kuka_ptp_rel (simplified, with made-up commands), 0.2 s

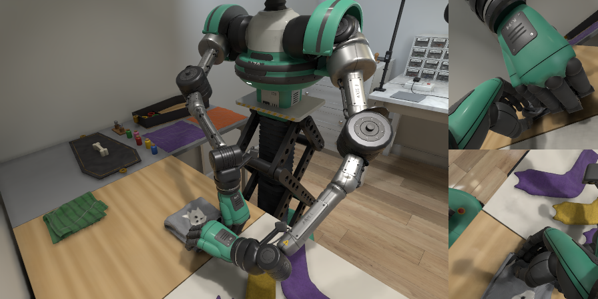R joints 67 -15 -93 50 69 -74 -22, 406 142 795, -1 -56 -83, 2 83 -56, 17, tips 15 31 124, 21 63 126, 4 63 125, -13 64 122, -28 66 110. L joints 47 38 -67 50 -28 65 65, 508 158 794, 10 -60 -79, -14 78 -61, 18, tips 15 -31 124, 21 -63 125, 4 -63 125, -12 -64 122, -28 -65 109. Torso joints 304. Base. Camera 771 537 1330, -59 -63 -50, -71 70 -5

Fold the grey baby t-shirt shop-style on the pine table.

R: PTP_REL {A1 0.02, A2 -0.15, A3 0.01, A4 0.02, A5 -0.02, A6 -0.08, A7 0.15}
R: GRIP(17.5)
L: PTP_REL {A1 0.05, A2 0.11, A3 0.02, A4 -0.01, A5 0.01, A6 0.12, A7 0.04}
L: GRIP(17.4)
